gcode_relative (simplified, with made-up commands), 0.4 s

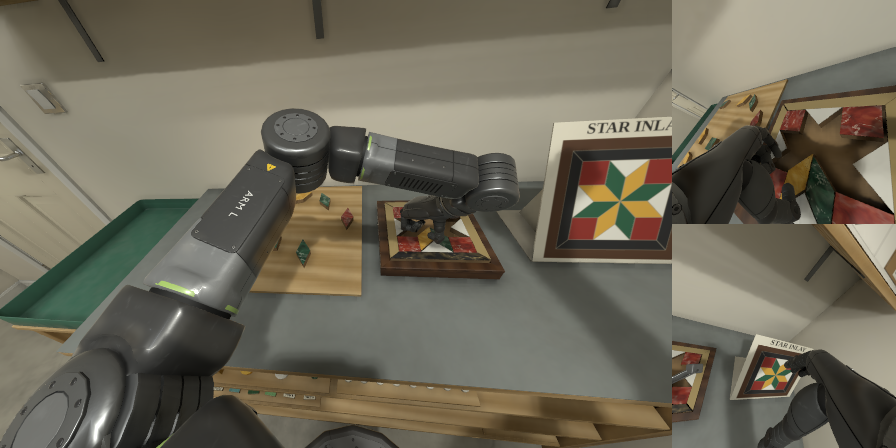R 600 -118 1228, -1 0 -100, 100 0 -1, 96, tips 15 -12 123, 21 106 124, 4 106 125, -13 107 122, -28 104 102. L 560 142 892, 1 0 -100, -27 -96 0, 24, tips 16 -20 106, 16 -74 108, 6 -44 74, -10 -40 66, -22 -39 59. Base. Head 36 35. Camera 136 51 1291, 58 48 -66, 58 -81 -8

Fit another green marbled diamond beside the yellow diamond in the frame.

T1 G91 G1 X-0.1 Y1.1 Z0.1
T2 G91 G1 X-16.4 Y86.8 Z8.5 A0.0 B0.5 C2.5 S26.1
T2 M100 (little) 0.5 0.1 1.2
